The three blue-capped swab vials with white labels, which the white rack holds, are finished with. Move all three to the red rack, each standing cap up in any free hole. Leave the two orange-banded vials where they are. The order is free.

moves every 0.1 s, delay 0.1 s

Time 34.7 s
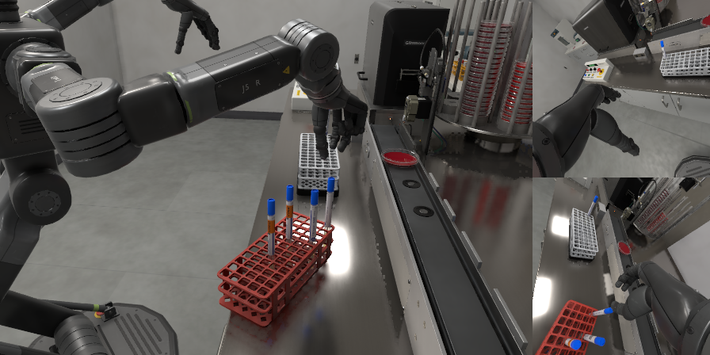C526 R533567424503600504565495576028t515525625i524568625m506569625r491541565l478540558e454537364 L454541533500600500423500437096t515512623i521394624m504394625r487393622l472396602e380504575

R507498557501506501500l501499501
R507499557501506501500
R507499557501506501500
R507499557501506501500e528500535
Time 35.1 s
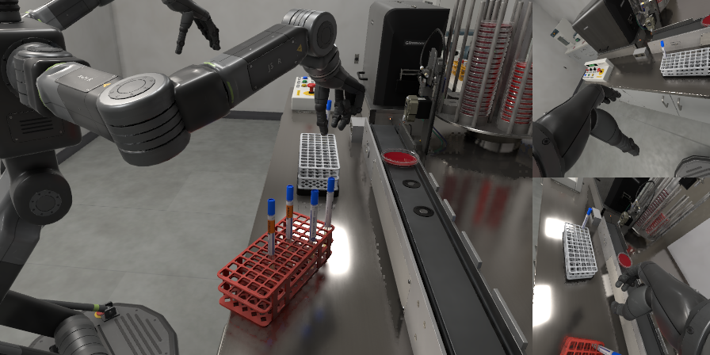C526 R536565445501600505570496571029t515525625i524569625m506569625r491540566l479539559e466539376 L455541534500600500423500437096t515512623i521394624m504394625r487393622l472396602e380504575

R506499556501506501500e526496537
R506499557501506501500e524499540
R506499556501506502500e523500544
R506499557501507502500e520498546
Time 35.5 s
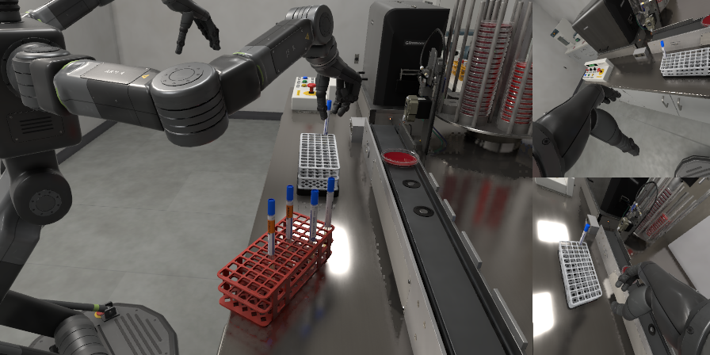C526 R539565472499600506577497564029t515525625i524569625m506569625r491540566l479539559e477538392 L455541534500600500423500437096t515512623i521394624m504394625r487393622l472396602e380504574

R506499556501507501500
R505498556501506501500
R505499556501506501500
R506499557502506501500
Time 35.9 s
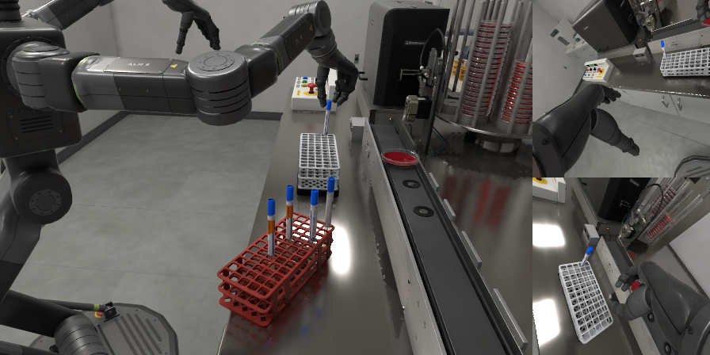C526 R542566493496600508582499557029t515525625i524569625m506569625r491540566l479539559e485537413 L455541534500600500423500437096t515512623i521394624m504394625r487393622l472396602e380503574

R506500556502506501500
R506501554501506500500
R505504549501505500500
R504506541501503500500
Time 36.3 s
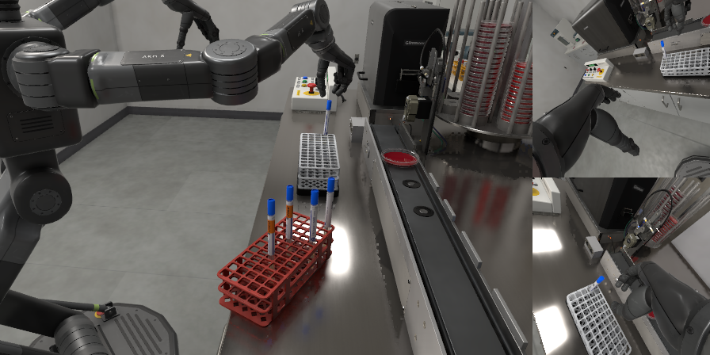C526 R545566520494599510587500549029t515525625i524569625m506569625r491540566l479539559e486536437 L455541534500600500423500437096t515512623i521394624m504394625r487393622l472396602e380503574

R502509525
R500509511500501499500
R500506501
hold
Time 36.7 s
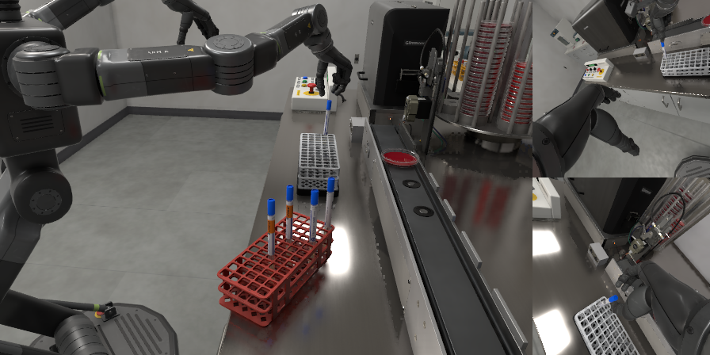C526 R546570532494599510589501546029t515525625i524569625m506569625r491540566l479539559e484536451 L455541534500600500423500437096t515512623i521394624m504394625r487393622l472396602e380503574

hold
hold
hold
hold
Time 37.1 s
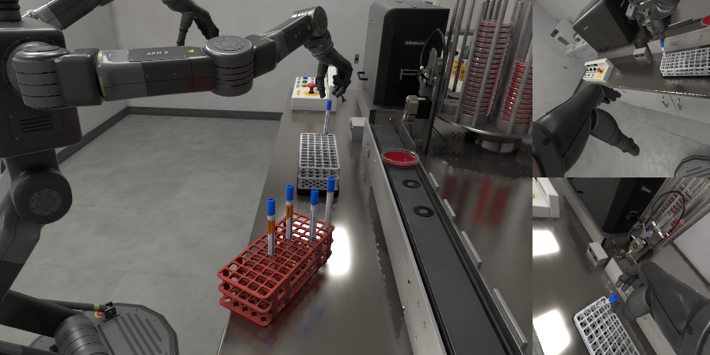C526 R546571532494599511589500546029t515525625i524569625m506569625r491540566l479539559e484537451 L455541533500600500422500437096t515512623i521394624m504394625r487393622l472396602e380503574

R498498500
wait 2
R498503499t500503500i500497500m500497500
R498508498t500506500i500495500m500495500e501502496
R499514498i500495500m500495500
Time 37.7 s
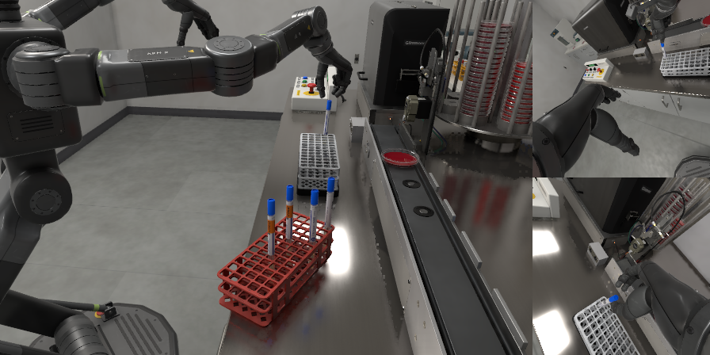C526 R546571532494599511589500546028t515525625i524568625m506568625r491540566l479539559e484537451 L455541534500600500423500437096t515512623i521394624m504394625r487393622l472396602e380503574

R499516499t500505500i500495500m500495500
R498513500t500504500i500495500m500495500
R498508500t500505500i500495500m500495500
R498504500t500505500i500495500m500495500
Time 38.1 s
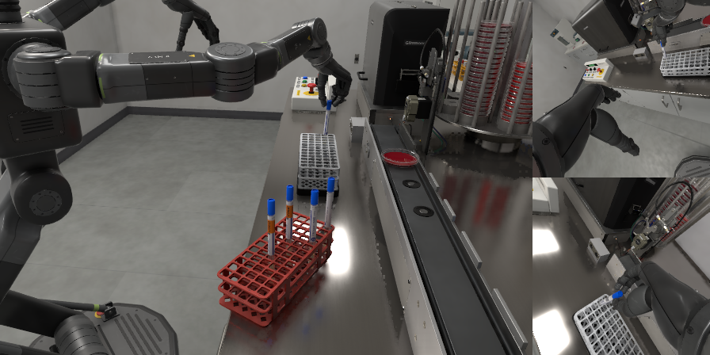C526 R546578531494599510589500546014t515532625i524561625m506561625r491540566l479539559e484540449 L455541534500600500423500437096t515512623i521394624m504394625r487393622l472396602e380504574

Rt500505500i500495500m500495500
Rt500505500i500494500m500495500
R498497500t500502499i499498499m500499499
R498493500t500504498r499501499l500500499
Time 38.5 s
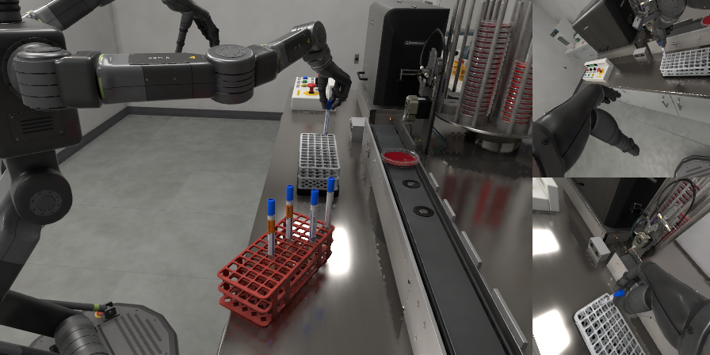C526 R546579531494599511589500546006t515536625i524557626m506556626r491540566l479539559e484540449 L455541534500600500423500437096t515512623i521394624m504394625r487393622l472396602e380504574

R499486500r499501498l500500498
R499476501
R498469501r500500498
R497466501
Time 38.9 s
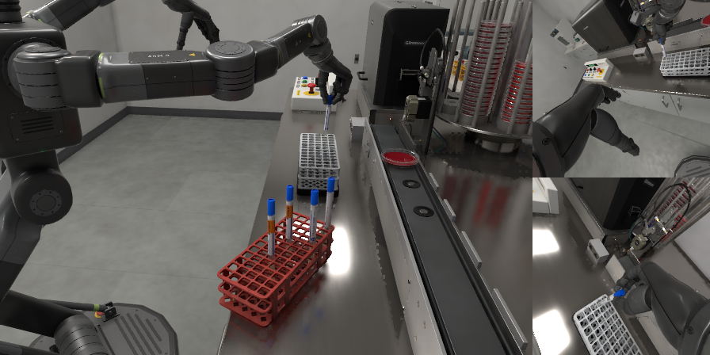C526 R547574531494599510589500545006t515536624i524557625m506557625r490541564l479539558e484538450 L455541534500600500423500437096t515512623i521394624m504394625r487393622l472396602e380504574

R498468500
R498475499
R498482500
R498491500
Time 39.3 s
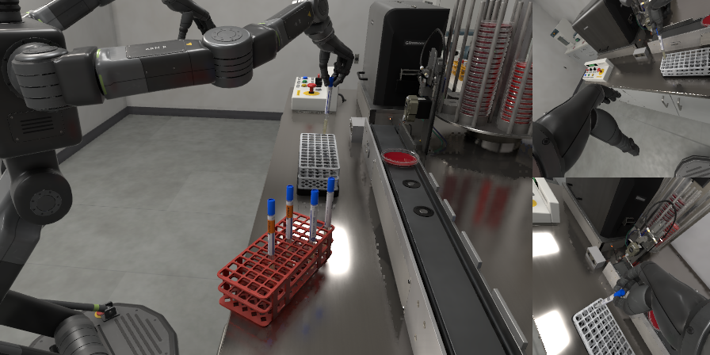C526 R546562531494599511589500546006t515536624i524558625m506557625r490540563l479539557e483532452 L455541534500600500423500437096t515512623i521394624m504394625r487393622l472396602e380504574

hold
hold
hold
hold
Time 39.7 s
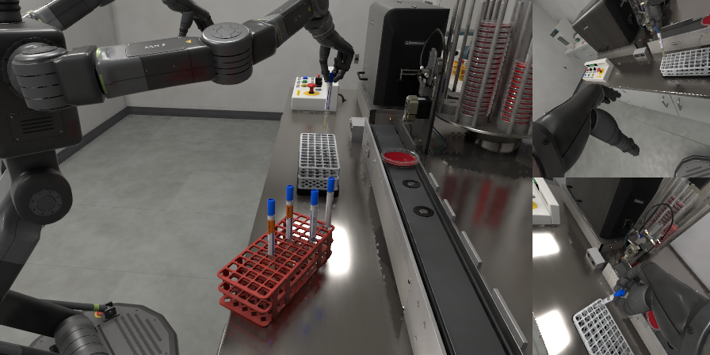C526 R546560531494599511589500546006t515536624i524558625m506557625r490540563l479539557e483531452 L455541534500600500423500437096t515512623i521394624m504394625r487393622l472396602e380504574

R497498494
R496498487e503500482
R493497474e506501467
R489496462e507503455
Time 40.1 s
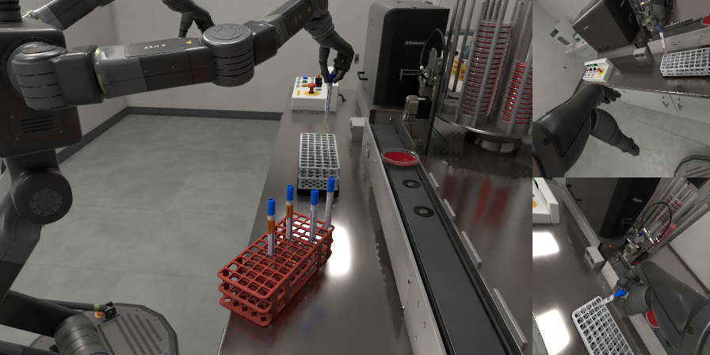C526 R546560528495599511589500546006t515536624i524558625m506557625r490540563l479539557e484531449 L455541534500600500422500437096t515512623i521394624m504394625r487393622l472396602e380503574

R486497451500500500500e505506445
R485497446499500499500e500505440
R484498444
R483499444
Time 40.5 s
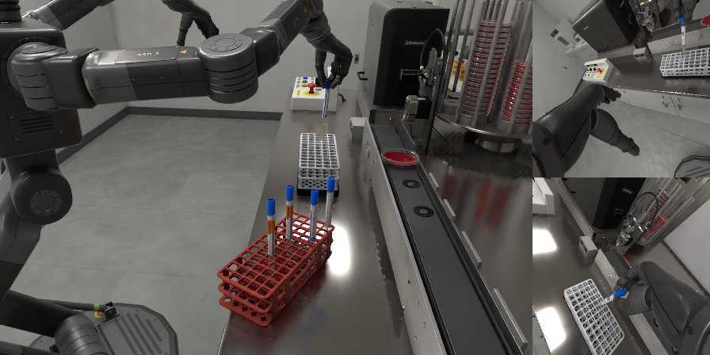C526 R542559510496599510589499545006t515536624i524558625m506557625r490540563l479539557e486533426 L455541533500600500422500437096t515512623i521394624m504394625r487393622l472396602e380503574

R484497444499500500500
R484499443499500499500
R484500444499499499500
R484501443
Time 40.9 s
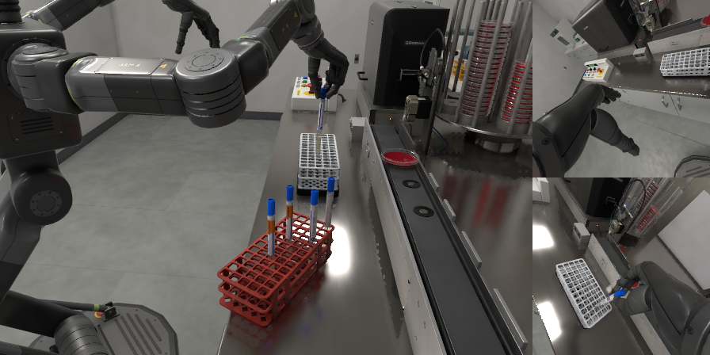C526 R535559483498600509589498545006t515536624i524558625m506557625r490540563l479539557e482536402 L455541534500600500422500437096t515512623i521394624m504394625r487393622l472396602e380504574

R485501443499500500500
R485501443499500500500
R484501444498500499500
R484501444
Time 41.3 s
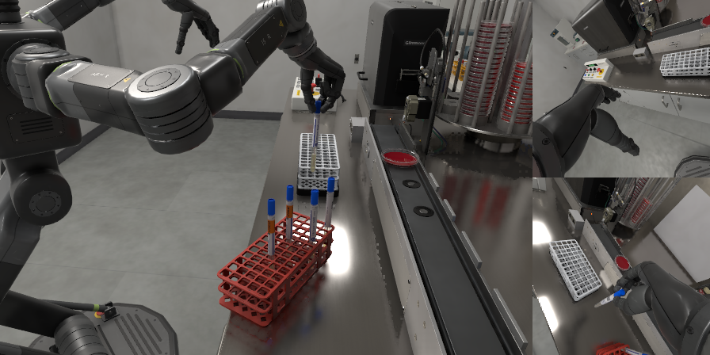C526 R529560459499600508589497546006t515536624i524558625m506557625r490540563l479539557e471538382 L455541533500600500422500437096t515512623i521394624m504394625r487393622l472396602e380504574

R484503444
R485505445499499500500
R486506450
R488507458
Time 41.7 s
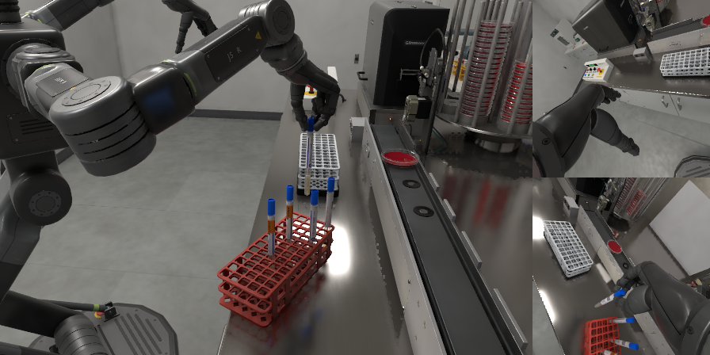C526 R524562435500600507589497546006t515536624i524558625m506557625r490540563l479539557e455538365 L454541533500600500422500437096t515512623i521394624m504394625r487393622l472396602e380504574

R492507471500500500500
R495506484e485503491
R497503494
R499500499
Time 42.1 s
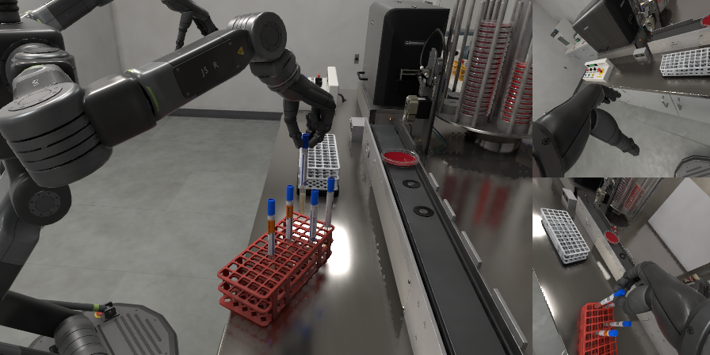C526 R521565424500600507589496546006t515536624i524558625m506557625r490540563l479539557e444538358 L454541533500600500423500437096t515512623i521394624m504394625r487393622l472396602e380504574

hold
hold
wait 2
R500499501
hold
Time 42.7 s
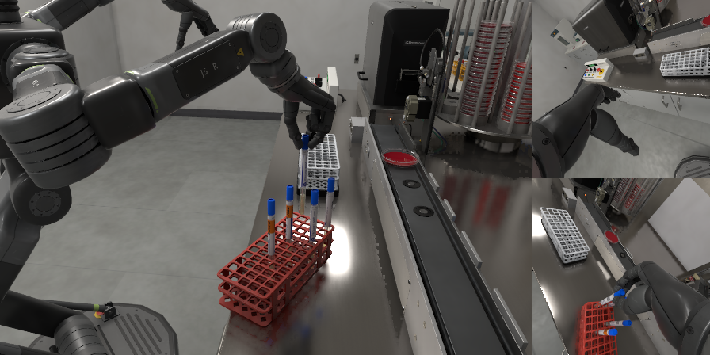C526 R521566424500600507589497546006t515536624i524558625m506557625r490540563l479539557e444538358 L454541533500600500423500437096t515512623i521394624m504394625r487393622l472396602e380504575

R500499501
hold
hold
R499503502
R499507502
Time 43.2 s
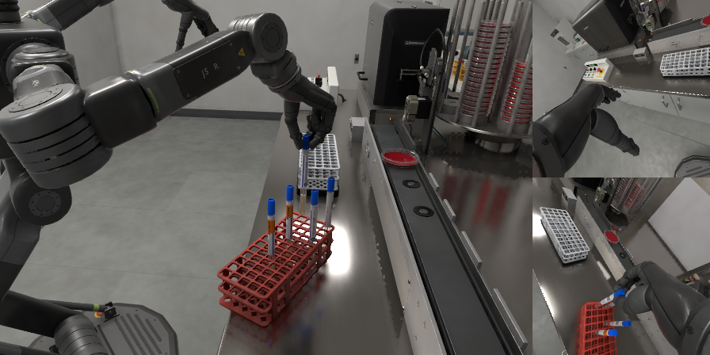C526 R521566424500600507589497546006t515536624i524558625m506557625r490540563l479539557e444538358 L454541533500600500423500437096t515512623i521394624m504394625r487393622l472396602e380504574

R499510501
R499512501
R500517501
R500522501
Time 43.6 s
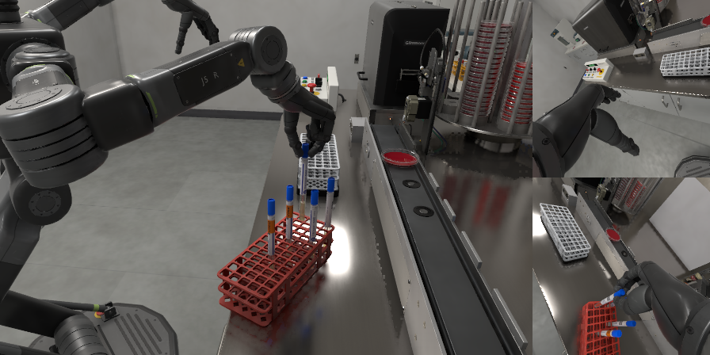C526 R521570424500600507589497546006t515536624i524558625m506557625r490540563l479539557e443538357 L454541533500600500423500437096t515512623i521394624m504394625r487393622l472396602e380504574

R499523500
R499521500
R499518500
R499512501
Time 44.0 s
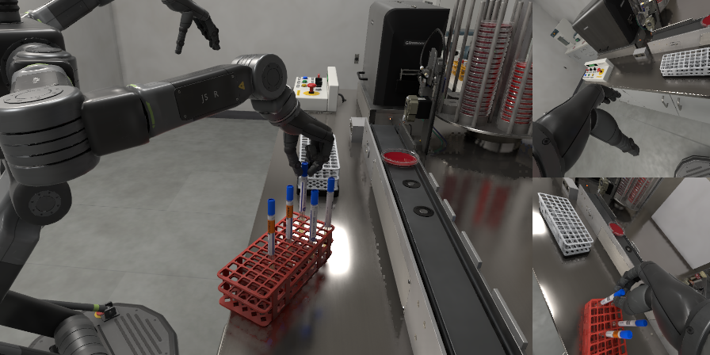C526 R521580424500600507589497546006t515536624i524558625m506557625r490540563l479539557e442537357 L454541533500600500423500437096t515512623i521394624m504394625r487393622l472396602e380504574

R499506501
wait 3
Rt500501500i500499500
R499500501t500501500i500499500m500499500
R499499501t500499500i500501500m500501500
R499497501t500498500i500502500m500502500
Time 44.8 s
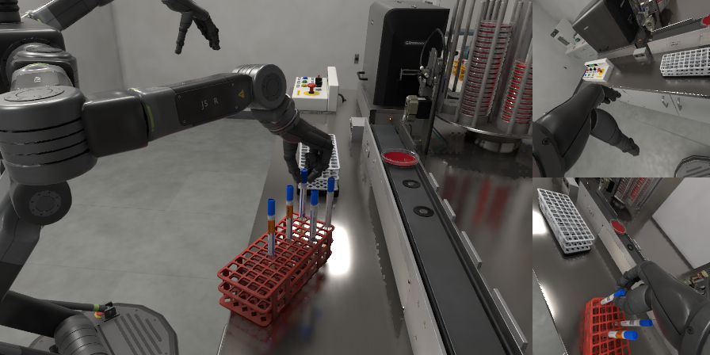C526 R521584424500600507589497546006t515536624i524558626m506557625r490540563l479539557e442537357 L454541533500600500423500437096t515512623i521394624m504394625r487393622l472396602e380504574

R500492501t500497500i500503500m500503500
R500486501t500497500i500503500m500504500
R499475501t500492500i500508500m500509500r500500501l500500501
R495465501t500487500i500513500m500513500r500500502e502503501
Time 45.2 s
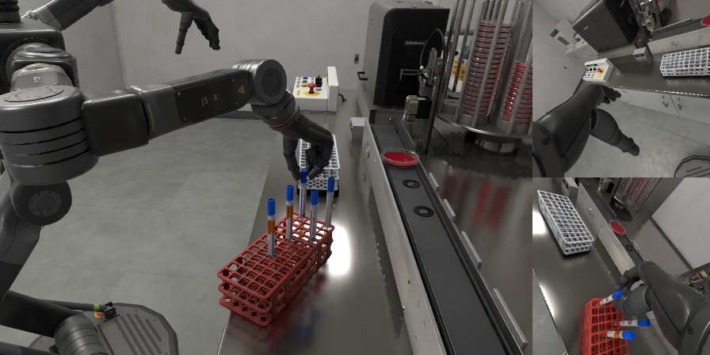C526 R521581424500600507589497546012t515533624i524561626m506560625r490540563l479539557e442537357 L454541533500600500423500437096t515512623i521394624m504394625r487393622l472396602e380504574

R485459502t500487500i500513500m500512500l500500502e497506498
R473459503t500492500i500508500m500508500r500500502
R466469503
R465480503
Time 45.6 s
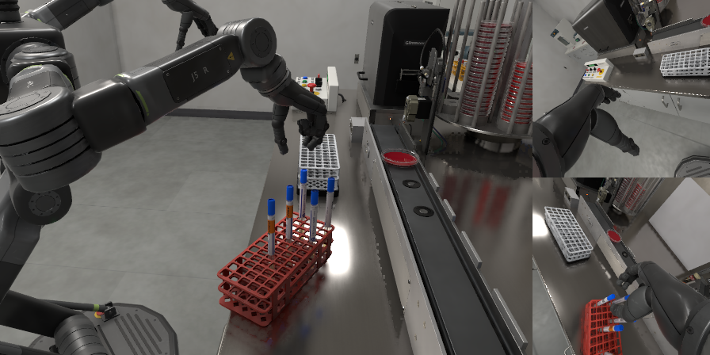C526 R516565424501600507589496546039t515520624i524575626m506574625r490540565l478539559e440539356 L455541533500600500422500437096t515512623i521394624m504394625r487393622l472396602e380504575

R472488503
R482493502
R492497502
R498499501
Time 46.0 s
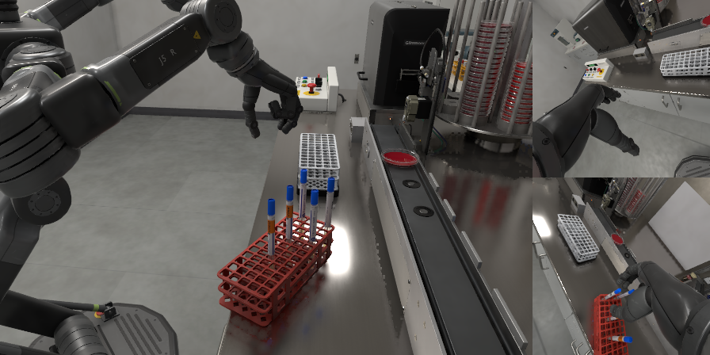C526 R504559425501600507589496546041t515519625i524575626m506575625r490540566l478539559e435539354 L454541533500600500423500437096t515512623i521394624m504394625r487393622l472396602e380504574

hold
hold
hold
hold
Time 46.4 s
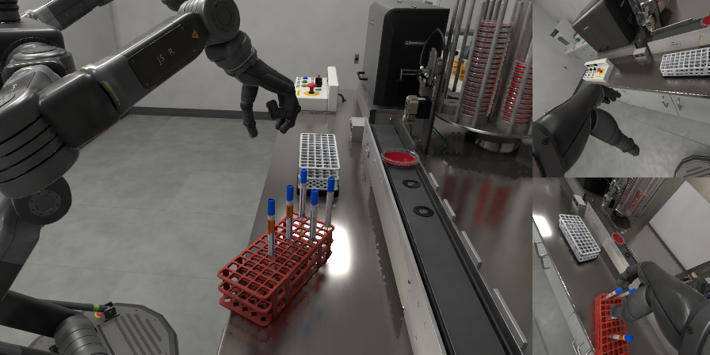C526 R504559425500600507589497546041t515519625i524575626m506575625r490540566l478539559e435539354 L454541533500600500423500437096t515512623i521394624m504394625r487393622l472396602e380504574

hold
hold
hold
hold
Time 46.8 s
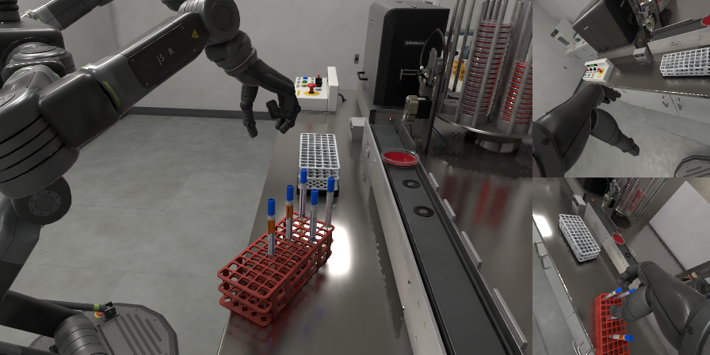C526 R504559425500600507589497546041t515519625i524575626m506575625r490540566l478539559e435539354 L454541533500600500423500437096t515512623i521394624m504394625r487393622l472396602e380504574

hold
hold
hold
hold
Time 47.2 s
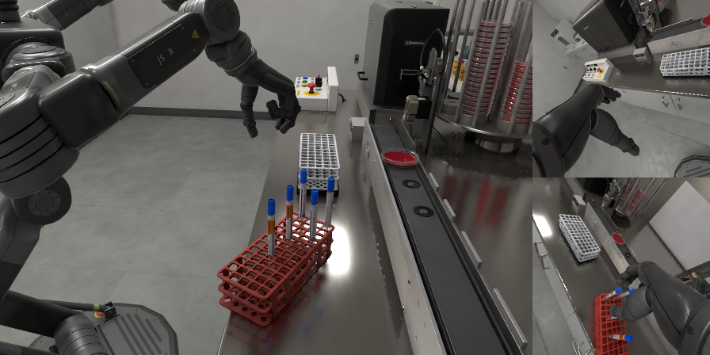C526 R504560425500600507589497546041t515519625i524575626m506575625r490540566l478539559e435539354 L454541533500600500423500437096t515512623i521394624m504394625r487393622l472396602e380504574

done
